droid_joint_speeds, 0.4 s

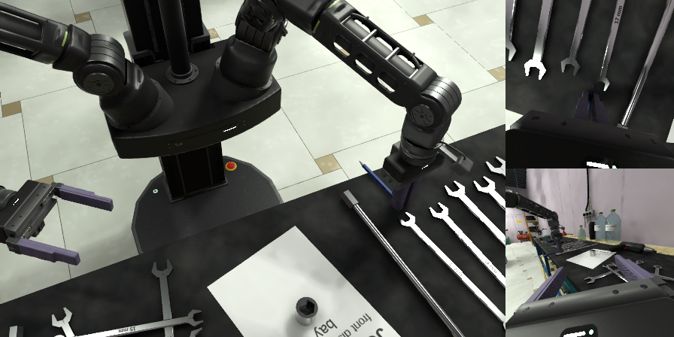R joints 105 25 67 116 53 67 39, 478 -297 113, 59 80 -7, 80 -57 17, 110. L joints -39 50 -72 80 30 70 161, 586 280 13, 5 1 -100, 15 -99 0, 10. Torso joints 542. Camera 959 -182 796, -57 22 -79, 38 93 -2

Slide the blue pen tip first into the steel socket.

[0.00, 0.00, 0.00, 0.00, 0.00, 0.00, 0.00, 0.00, -0.03, -0.09, -0.01, -0.01, -0.01, 0.03, -0.06, 0.93, 0.000]
